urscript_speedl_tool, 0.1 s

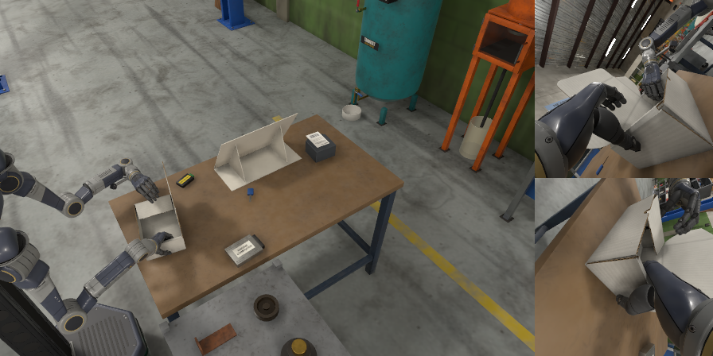R -466 1366 991, 48 87 14, -31 1 95, 4, tips 16 38 123, 21 57 124, 4 58 124, -12 58 122, -27 59 109. L -559 1279 1202, 63 61 -47, -26 74 61, 77, tips 14 9 124, 21 -83 126, 4 -83 125, -12 -83 122, -27 -83 109. Base. Camera 2186, -3 69 72, 100 4 0

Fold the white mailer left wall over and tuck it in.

speedl(in_tool([0.000, 0.000, 0.000, 0.00, 0.00, 0.00]), a=5) # right
rq_move(255) # right
set_thumb([0.000, 0.000, 0.000]) # right
set_index([0.000, 0.000, 0.000]) # right
set_middle([0.000, 0.000, 0.000]) # right
set_ring([0.000, 0.000, 0.000]) # right
set_little([0.000, 0.000, 0.000]) # right
speedl(in_tool([0.007, 0.018, 0.019, -0.55, 0.00, 0.25]), a=5) # left
rq_move(63) # left
set_thumb([0.001, -0.046, 0.008]) # left
set_index([0.000, -0.029, 0.000]) # left
set_middle([0.000, -0.037, 0.000]) # left
set_ring([0.000, -0.025, 0.000]) # left
set_little([-0.004, -0.014, 0.001]) # left
set_base([0.000, 0.000, 0.00])
